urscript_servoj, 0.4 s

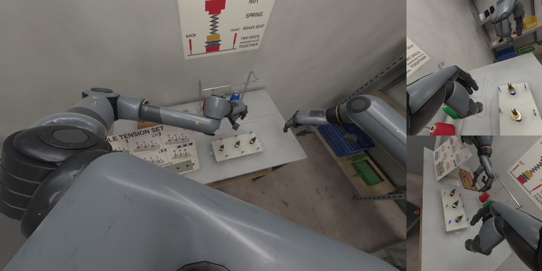R joints 35 68 -41 104 102 -62 -52, 531 -228 222, -1 0 -100, 15 99 -1, 21, tips 17 20 123, 26 72 125, 6 44 75, -13 40 67. L joints 40 51 -73 119 12 -52 71, 513 11 206, 10 -16 -98, -90 41 -16, 30, tips 17 -24 123, 26 -70 124, 6 -70 124, -13 -40 67. Torso joints 856. Base. Head 22 62. Camera 110 25 742, 44 17 -88, 37 -93 0
servoj([0.6050, 1.1941, -0.7237, 1.8084, 1.7819, -1.0840, -0.9146]) # right
rq_move(199) # right
set_thumb([0.017, 0.020, 0.123]) # right
set_index([0.026, 0.072, 0.125]) # right
set_middle([0.006, 0.044, 0.075]) # right
set_ring([-0.013, 0.040, 0.067]) # right
servoj([0.7038, 0.8975, -1.2667, 2.0807, 0.2100, -0.9003, 1.2328]) # left
rq_move(176) # left
set_thumb([0.017, -0.024, 0.123]) # left
set_index([0.026, -0.070, 0.124]) # left
set_middle([0.006, -0.070, 0.124]) # left
set_ring([-0.013, -0.040, 0.067]) # left
set_torso([0.856])
set_base([0.000, 0.000, 0.0000])
set_head([0.3796, 1.0827])

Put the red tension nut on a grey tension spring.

servoj([0.6052, 1.1937, -0.7240, 1.8067, 1.7818, -1.0846, -0.9156]) # right
rq_move(200) # right
set_middle([0.006, 0.044, 0.076]) # right
servoj([0.6560, 1.2960, -1.2766, 2.1627, 0.3251, -0.4267, 0.9908]) # left
rq_move(166) # left
set_thumb([0.017, -0.022, 0.123]) # left
set_index([0.026, -0.072, 0.124]) # left
set_middle([0.006, -0.072, 0.124]) # left
set_ring([-0.013, -0.040, 0.066]) # left
set_base([0.000, 0.000, -0.0007])
